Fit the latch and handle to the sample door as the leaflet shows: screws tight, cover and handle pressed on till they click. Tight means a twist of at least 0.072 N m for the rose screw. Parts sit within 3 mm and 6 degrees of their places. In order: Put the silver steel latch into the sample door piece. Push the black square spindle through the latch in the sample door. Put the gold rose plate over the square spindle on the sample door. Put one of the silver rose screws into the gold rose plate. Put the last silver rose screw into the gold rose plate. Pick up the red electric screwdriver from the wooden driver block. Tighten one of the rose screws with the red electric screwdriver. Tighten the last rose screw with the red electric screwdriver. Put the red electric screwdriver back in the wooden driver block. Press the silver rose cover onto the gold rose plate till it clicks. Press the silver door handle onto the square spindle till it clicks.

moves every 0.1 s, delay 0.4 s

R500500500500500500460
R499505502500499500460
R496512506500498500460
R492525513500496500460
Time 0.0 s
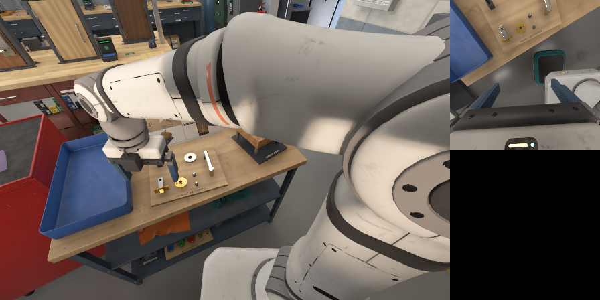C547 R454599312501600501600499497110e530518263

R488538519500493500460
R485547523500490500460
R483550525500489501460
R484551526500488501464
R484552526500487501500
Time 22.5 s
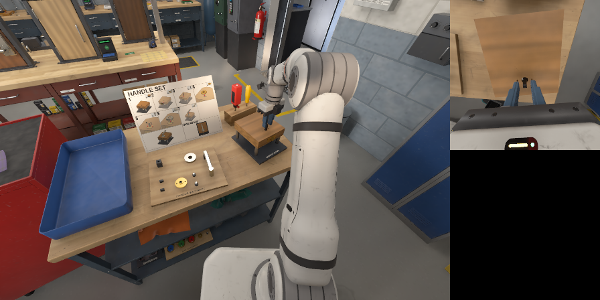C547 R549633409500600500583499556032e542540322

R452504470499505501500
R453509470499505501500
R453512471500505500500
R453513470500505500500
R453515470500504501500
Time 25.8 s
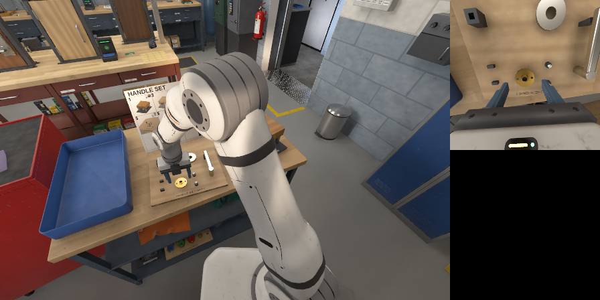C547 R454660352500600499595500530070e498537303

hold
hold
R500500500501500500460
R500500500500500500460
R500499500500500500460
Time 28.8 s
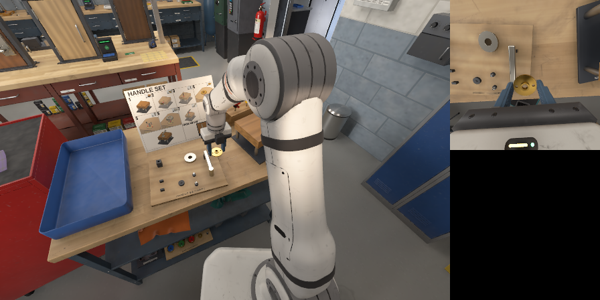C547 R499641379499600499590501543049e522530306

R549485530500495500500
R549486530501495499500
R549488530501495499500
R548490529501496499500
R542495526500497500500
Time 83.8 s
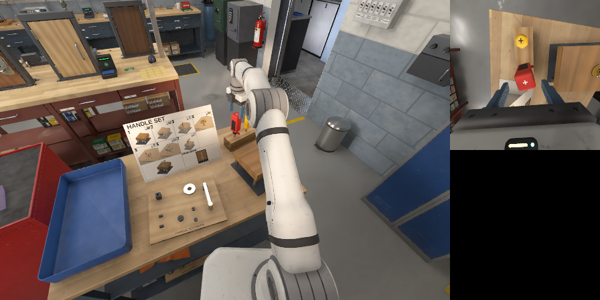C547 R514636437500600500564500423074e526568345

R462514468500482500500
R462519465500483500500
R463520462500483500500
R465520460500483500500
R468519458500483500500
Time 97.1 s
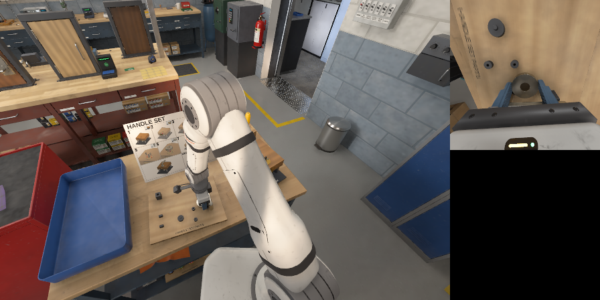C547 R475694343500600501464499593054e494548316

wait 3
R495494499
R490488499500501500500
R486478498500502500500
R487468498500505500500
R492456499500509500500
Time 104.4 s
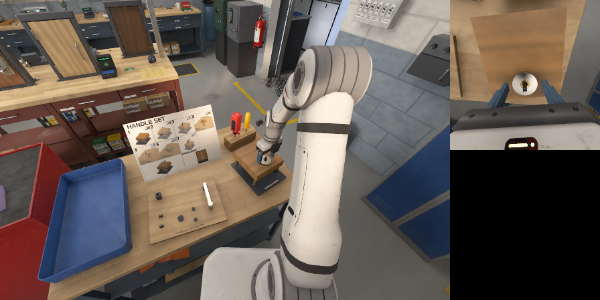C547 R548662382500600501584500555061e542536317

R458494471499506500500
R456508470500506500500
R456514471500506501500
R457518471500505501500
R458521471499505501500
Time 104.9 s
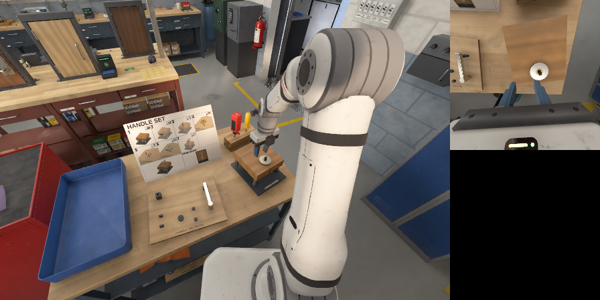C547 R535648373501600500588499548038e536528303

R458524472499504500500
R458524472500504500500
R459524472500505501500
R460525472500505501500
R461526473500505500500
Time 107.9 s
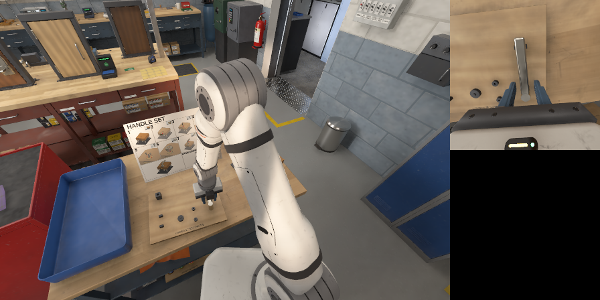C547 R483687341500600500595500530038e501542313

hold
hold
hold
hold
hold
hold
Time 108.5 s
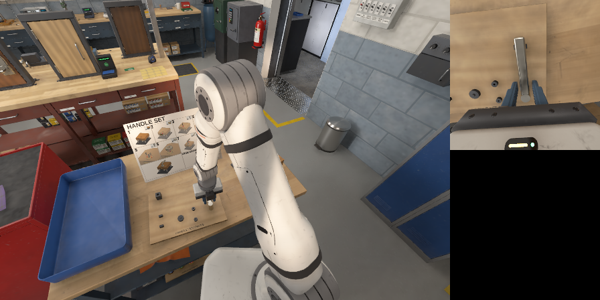C547 R483687341500600500595500530018e501542313

R500492500
R501483501
R509473506
R518467513500499500500
R529466521500497500500
R535468527500495500500
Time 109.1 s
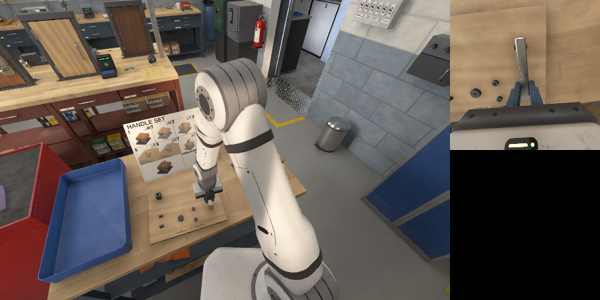C547 R483684341500600500595500530017e502540311

R539471530500494500500
R540473531500494499500
R541475530500495499500
R541476530501495500500
R542476531501495500500
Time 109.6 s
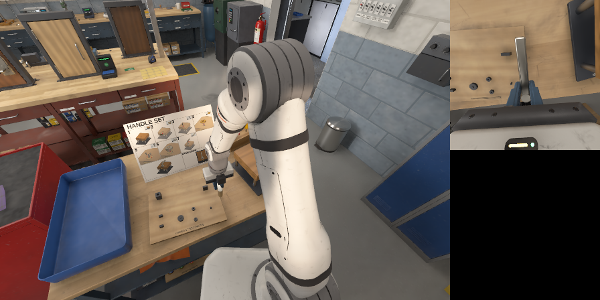C547 R498668352499600500593501536017e517531306

R542476531500495499500
R542477532500494499500
R542479532501494500500
R542482532501494500500
R541485530500494499500
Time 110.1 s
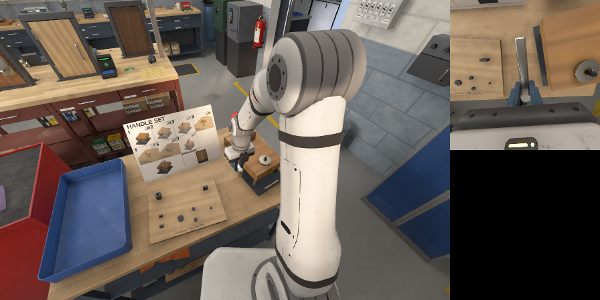C547 R519656367500600500590500544017e529529305

R536491527500495499500
R529498522500496500500
R518504514501498500500
R508506506
R502505501
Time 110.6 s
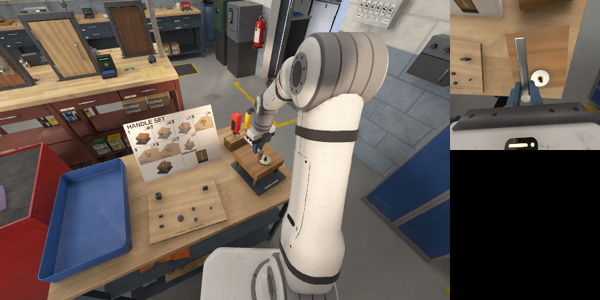C547 R540648382500600500585500553017e538531310

R501503500
R501501500500499500500
hold
R500499500500500500500
hold
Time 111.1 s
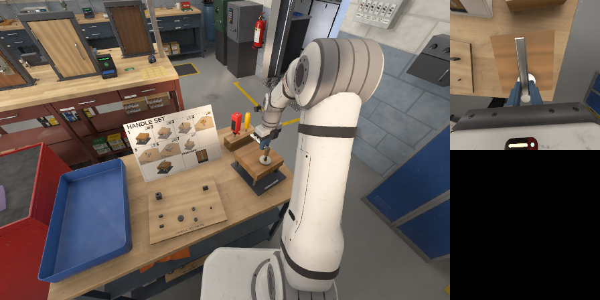C547 R545650386500600500584500555017e540534313

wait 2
R500504499
R500508499
R501511500
R501510500
R500510499
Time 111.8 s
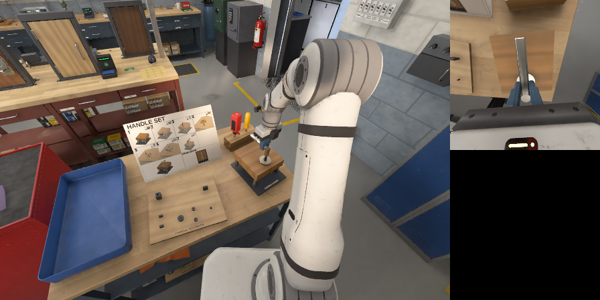C547 R545650386500600500583500555017e540534314

R500510499
R500510500
R500508500
R500507500
R500505500
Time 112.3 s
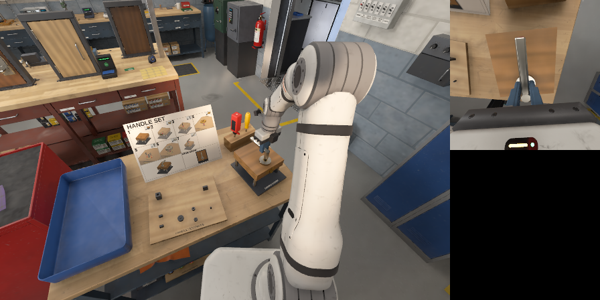C547 R545656386500600500583500555017e540536317

R500505500
hold
hold
R500503499
R500501499
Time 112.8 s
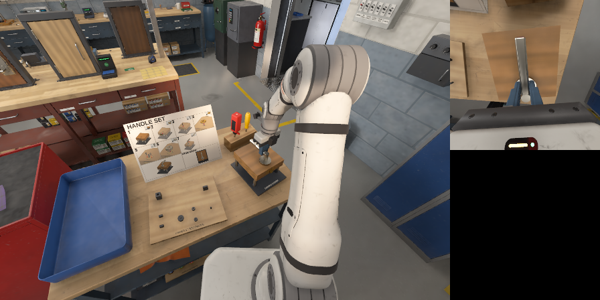C547 R545658387500600500583500555017e541537319

R500500499
R500498499
hold
hold
R500499500500501500521
R499500500
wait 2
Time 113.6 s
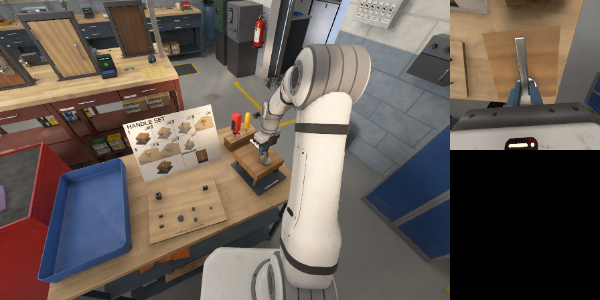C547 R545658386500600500583500555017e540537318

hold
hold
R500492499
R501483498
R505471493
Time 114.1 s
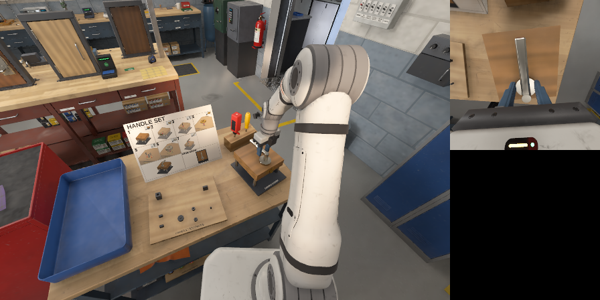C547 R545658386500600500584500554038e540537318

R509464487
R512465482
R513473480
R510484484
R506491491
R503496496
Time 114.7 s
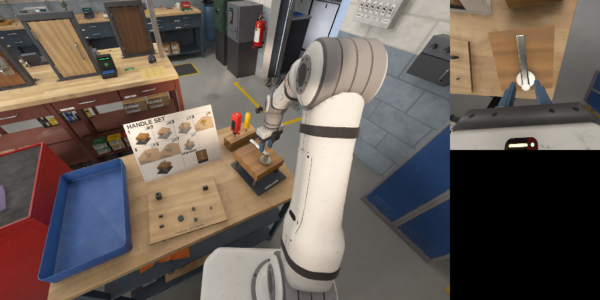C547 R548645382500600500584500554038e541530308

R502498498
hold
hold
hold
hold
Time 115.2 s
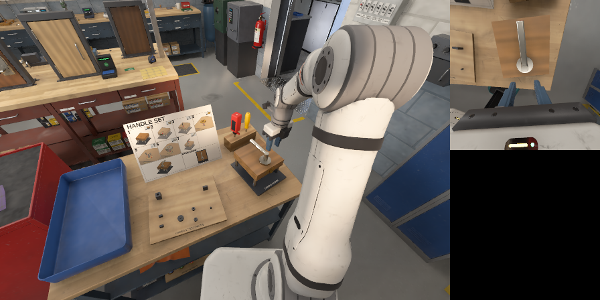C547 R551640377500600500584500554038e542527302

hold
hold
hold
hold
hold
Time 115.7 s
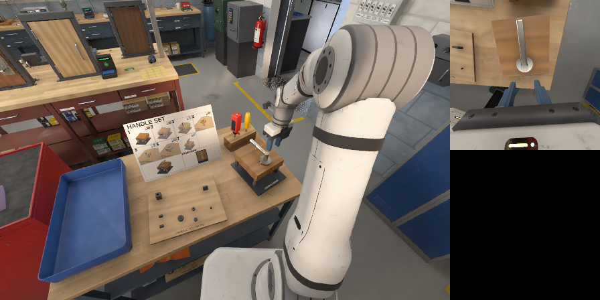C547 R551640377500600500584500554038e542527302

hold
hold
hold
hold
hold
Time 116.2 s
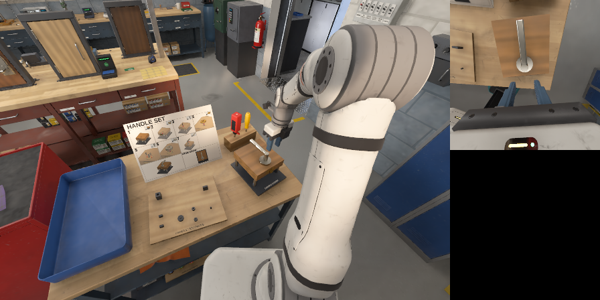C547 R551640377500600500584500554038e542527302

done
